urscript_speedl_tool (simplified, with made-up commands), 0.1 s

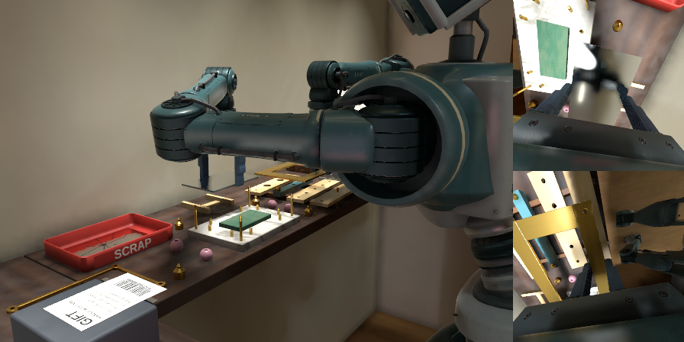R 147 243 1056, 0 100 0, 80 0 -60, 25. L -83 251 1022, -1 100 1, -79 -2 62, 94. Base. Camera 1191, 0 23 97, 100 2 0

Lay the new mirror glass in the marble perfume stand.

right: speedl(in_tool([0.000, 0.000, 0.000, 0.00, 0.00, 0.00]), a=5)
right: rq_move(255)
left: speedl(in_tool([0.076, -0.200, -0.020, 0.00, 0.00, 0.00]), a=5)
left: rq_move(55)
set_base([0.000, 0.000, 0.00])
